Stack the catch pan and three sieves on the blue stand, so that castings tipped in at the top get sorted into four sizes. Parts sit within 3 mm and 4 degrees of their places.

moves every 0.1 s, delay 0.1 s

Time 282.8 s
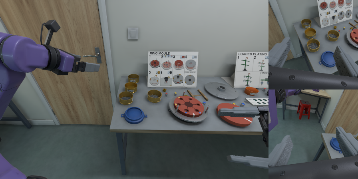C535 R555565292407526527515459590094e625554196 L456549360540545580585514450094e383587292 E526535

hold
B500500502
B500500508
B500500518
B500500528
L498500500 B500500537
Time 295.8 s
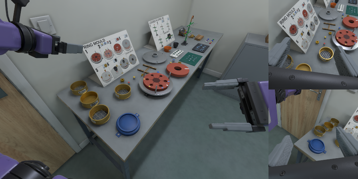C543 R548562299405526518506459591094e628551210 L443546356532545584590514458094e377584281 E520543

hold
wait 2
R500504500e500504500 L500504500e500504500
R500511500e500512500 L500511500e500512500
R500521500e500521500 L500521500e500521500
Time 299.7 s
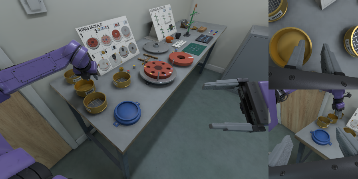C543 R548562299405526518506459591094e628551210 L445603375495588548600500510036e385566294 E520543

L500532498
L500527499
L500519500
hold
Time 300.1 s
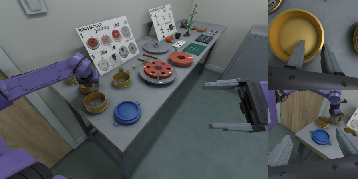C543 R548562299405526518506459591094e628551210 L445612374495587548600500510036e384569293 E520543

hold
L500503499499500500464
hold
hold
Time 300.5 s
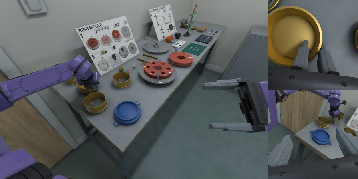C543 R548562299405526518506459591094e628551210 L445613375495587548600501509008e384569293 E520543

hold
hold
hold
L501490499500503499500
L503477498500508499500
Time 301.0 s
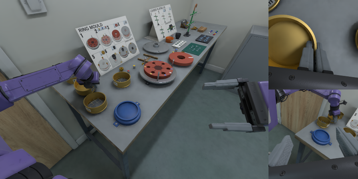C543 R548562299405526518506459591094e628551210 L445613374495588548600501509008e384569293 E520543

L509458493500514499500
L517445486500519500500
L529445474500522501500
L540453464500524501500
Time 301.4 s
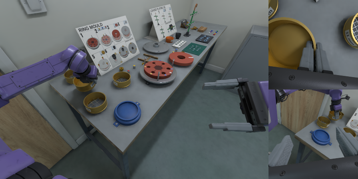C543 R548562299405526518506459591094e628551210 L450598371505588548600500491008e384568292 E520543

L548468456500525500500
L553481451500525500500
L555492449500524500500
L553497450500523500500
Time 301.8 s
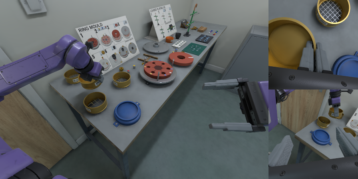C543 R548562299405526518506459591094e628551210 L465590357517588545594500465008e385564292 E520543

L545500457500519500500
L534500467500515500500
L520501480
L510500490500505500500
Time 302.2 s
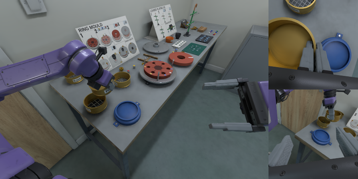C543 R548562299405526518506459591094e628551210 L477590345525587542586500449008e387561294 E520543

hold
hold
hold
L508501495499500501500
L517502489498500502500
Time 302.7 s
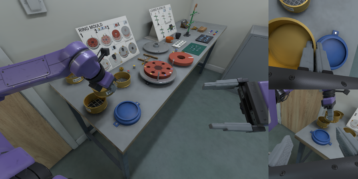C543 R548562299405526518506459591094e628551210 L478590344526588541585500447008e387560294 E520543

L530504480496500503500
L540505473494500504500
L548506468493500505500
L550508466492500505500
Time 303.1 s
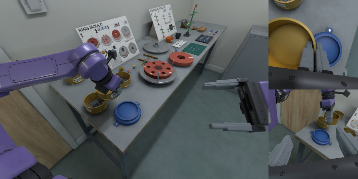C543 R548562299405526518506459591094e628551210 L487592338522590537585500448008e396551300 E520543

L547514469494500504500
L540521473495500503500
L527524482
L515523490
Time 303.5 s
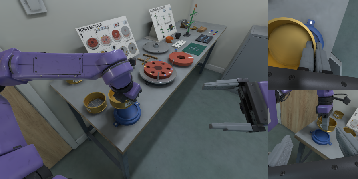C543 R548562299405526518506459591094e628551210 L502596329518593531585501448008e409544307 E520543

L506516496
L501509498
L500503499
hold
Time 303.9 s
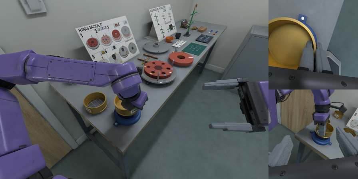C543 R548562298405526518506459591094e628551209 L504601327518594530585501448008e411544309 E520543

hold
hold
L500505500
L499511500
L499514500
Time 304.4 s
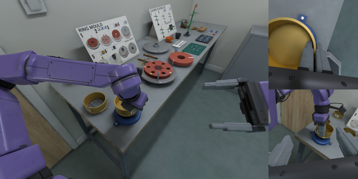C543 R548562299405526518506459591094e628551210 L504603327518594530585501448008e411545309 E520543

L499513500
L500511500
L500509500
hold
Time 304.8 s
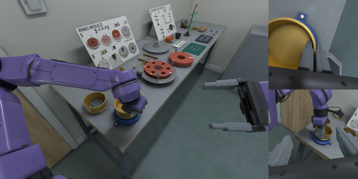C543 R548562299405526518506459591094e628551210 L504607327518594530585501448008e411546310 E520543

hold
L500501500
hold
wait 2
L500500500500500500528
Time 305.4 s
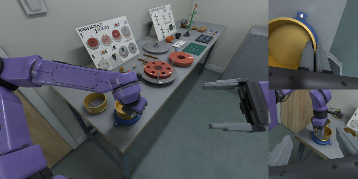C543 R548562299405526518506459591094e628551210 L504608327518594530585501448008e411546310 E520543

hold
hold
hold
hold
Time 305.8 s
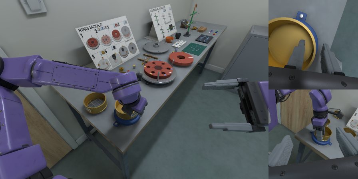C543 R548562299405526518506459591094e628551210 L504608327518594530585501448036e411546310 E520543

hold
L500488499
L499476501
L493461506
L484455515501498500500
L469464527501494500500
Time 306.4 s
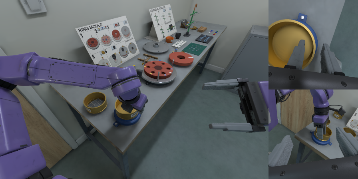C543 R548562299405526518506459591094e628551210 L503600328518594530585501448036e409544307 E520543

L456478539502489500500
L448491547503486500500
L444497551503484500500
L443499551504483500500
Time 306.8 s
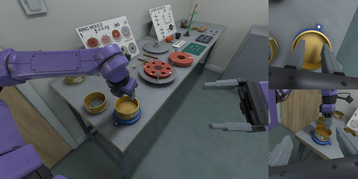C543 R548562299405526518506459591094e628551210 L491593340515593534590501457036e400548302 E520543

L442500551504483500500
L442501551504483500500
L442500551504483500500
L442500551504483500500
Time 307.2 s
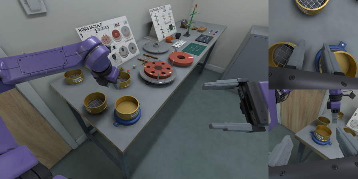C543 R548562299405526518506459591094e628551210 L473592356509592539597502474036e392555298 E520543

L442500551504483500500
L442500551504483500500
L442500551504483500500
L442500551504483500500
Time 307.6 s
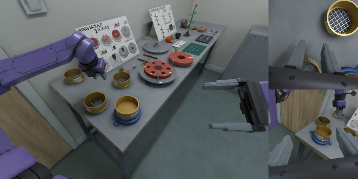C543 R548562299405526518506459591094e628551210 L455592372502590543600501492036e389559296 E520543

L442500551505483500500
L442500551505483500500
L442500551505483500500
L444500550504484500500
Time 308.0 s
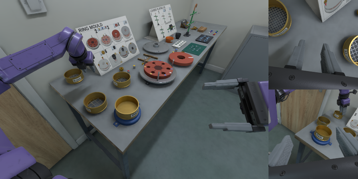C543 R548562299405526518506459591094e628551210 L436592388495588547599500510036e389560297 E520543

L448503546504486500500
L460509535503490501500
L474514522
L487514511
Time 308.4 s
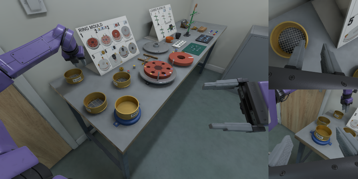C543 R548562299405526518506459591094e628551209 L421594401488587548597500524036e392560300 E520543

hold
hold
hold
hold
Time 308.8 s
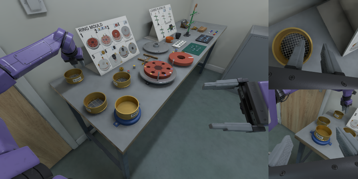C543 R548562299405526518506459591094e628551210 L419597403487586549597500525036e392561300 E520543

L500508500
L500517501
L500526501
L499529501
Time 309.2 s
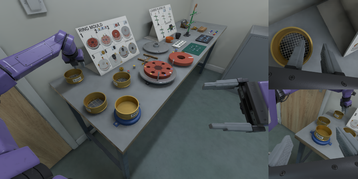C543 R548562299405526518506459591094e628551210 L419601403487586549597500525036e391562300 E520543

L500529501
L500528500
L500525500
L500521500
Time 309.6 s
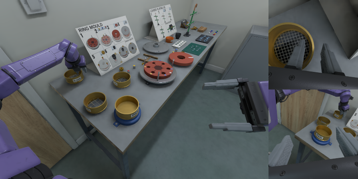C543 R548562299405526518506459591094e628551210 L419610403487586549597500525036e391565300 E520543

L500514500
hold
hold
L500500499500500500464
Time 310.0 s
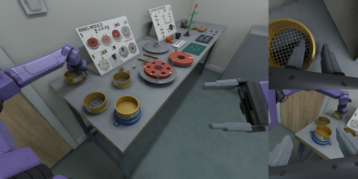C543 R548562299405526518506459591094e628551210 L419613403487586549597500525036e390566300 E520543

hold
hold
L500500500
hold
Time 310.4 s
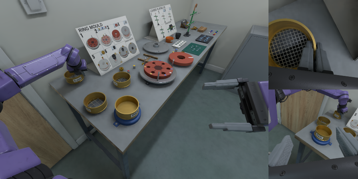C543 R548562299405526518506459591094e628551210 L419613403487586549597500525009e390566300 E520543

hold
L500488500500502500500
L501475500500504500500
L503456499500508500500
L507442495500510500500
L516436487500512500500
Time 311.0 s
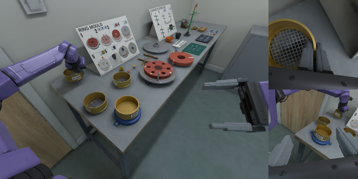C543 R548562298405526518506459591094e628551209 L419605403490586549598500520009e390564299 E520543

L525439478500513500500
L537452468500513501500
L545465460500513501500
L552480455500513501500
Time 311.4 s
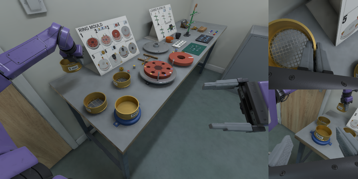C543 R548562299405526518506459591094e628551210 L427587396497586551600500507009e389560297 E520543

L555490451499514500500
L557497450499514500500
L557499449499514500500
L557501449499513500500
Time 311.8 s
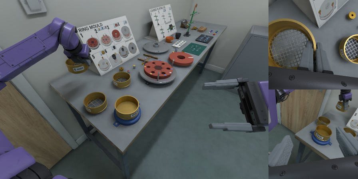C543 R548562299405526518506459591094e628551210 L444583382504586551600500492009e387561295 E520543

L557500449500513500500
L557500449500513500500
L557500449500514500500
L557500449499514500500
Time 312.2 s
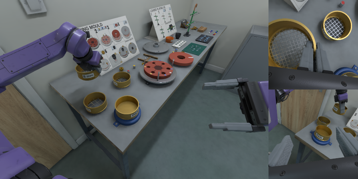C543 R548562299405526518506459591094e628551210 L462583366511586550598500478009e388559295 E520543

L557501448499514500500
L557501448499513500500
L557501448500514499500
L557501449500514499500
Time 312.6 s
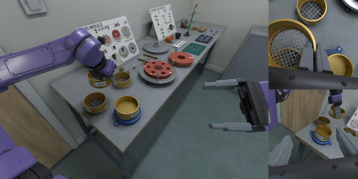C543 R548562299405526518506459591094e628551210 L480583350518586547593501464009e393553298 E520543

L556501449500514499500
L554504451499512500500
L549508455499510500500
L536515466499507500500
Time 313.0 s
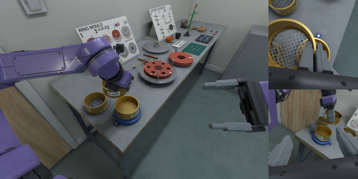C543 R548562299405526518506459591094e628551210 L497584334524586544588500452009e402545303 E520543

L522521479
L509518491500502499500
hold
hold
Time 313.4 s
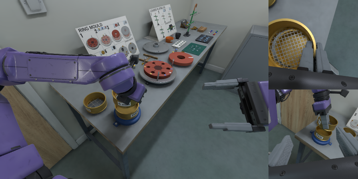C543 R548562299405526518506459591094e628551210 L505589328526586543585500447009e406544305 E520543

L500500499
hold
hold
L501508500
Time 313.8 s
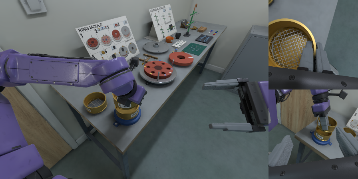C543 R548562299405526518506459591094e628551210 L505590328527586543585500447009e406544305 E520543

L501515500
L501519500
L500516500
L500513500
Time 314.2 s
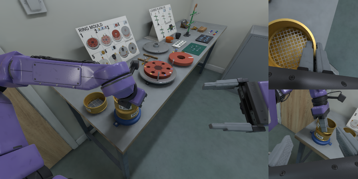C543 R548562299405526518506459591094e628551209 L505594328527586543585500447009e406546306 E520543

L499511500
L500508500
hold
hold
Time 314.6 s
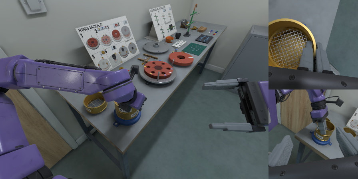C543 R548562299405526518506459591094e628551210 L505598328527586543585500447009e406547307 E520543

hold
L500501500500500500527
hold
hold
